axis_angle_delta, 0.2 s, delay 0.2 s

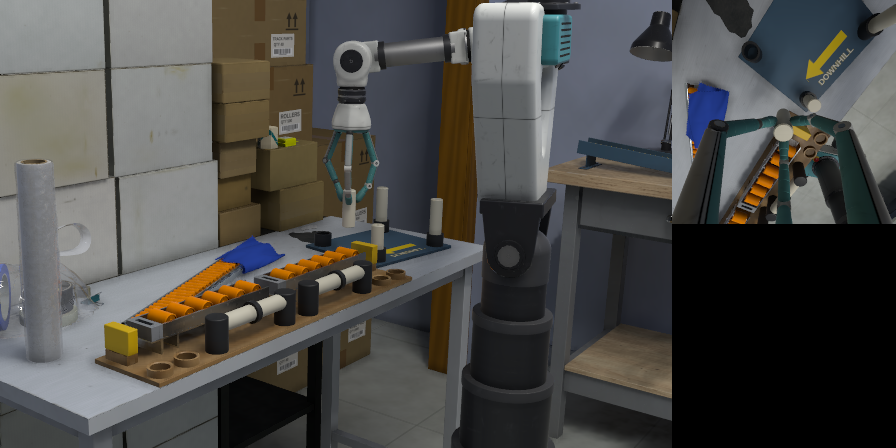R 438 -455 899, -1 1 -100, -97 26 1, 22, tips 0 -18 198, 14 8 199, -16 9 199. Base. Camera -218 1335 1307, 35 -91 -24, -93 -36 2

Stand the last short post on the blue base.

position: 7.9 -8.3 -0.8; rotation: -0.66 -0.75 -0.02 0.6; gripper: 0.8; thumb: 0.0 1.2 -0.4; index: -1.6 -1.0 -0.6; middle: 1.6 -1.0 -0.7
base: 0.0 0.0 0.0
